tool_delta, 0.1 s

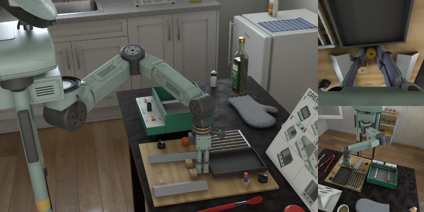R 124 909 1291, -1 100 -1, 8 0 -100, 32. Base. Camera 939, -2 45 89, 100 4 0

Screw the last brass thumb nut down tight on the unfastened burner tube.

R500500499500500500468 B500500500
